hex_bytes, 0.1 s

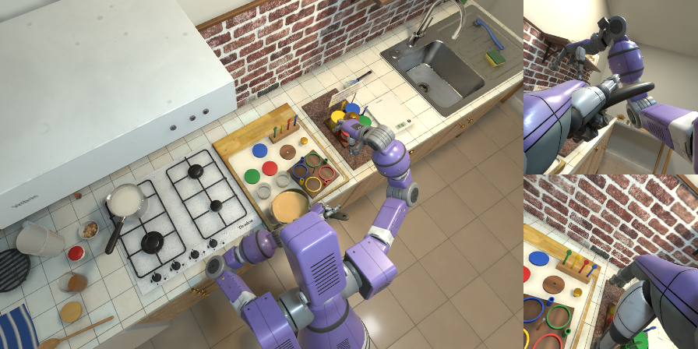R 324 1083 614, -3 100 7, -43 -7 90, 96, tips 15 -12 123, 24 101 126, 6 107 125, -10 40 66. L 292 1157 325, 94 34 -4, -22 49 -84, 0, tips 64 -97 79, 22 -43 67, 5 -39 62, -12 -45 64. Base. Camera 1411, 1 92 40, 100 -1 0

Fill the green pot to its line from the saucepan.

8008008008008008000008008008008008008008008008008008008008097F27FB800800800FFF800800800800800800800800800800800800800800800
